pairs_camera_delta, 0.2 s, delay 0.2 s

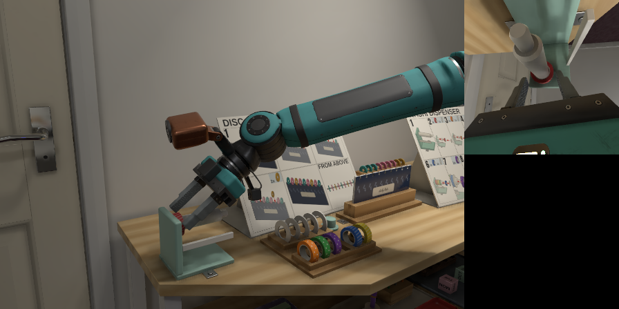R -96 116 684, -72 68 -14, 50 37 -78, 56. Base. Camera 371, 0 -97 -22

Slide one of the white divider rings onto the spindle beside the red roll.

position x=+70 y=-53 z=+23 rotation rx=-0.9 ry=+1.0 rz=-1.9 grip=+6 | base forward=+0 left=+0 turn_left=+0.0
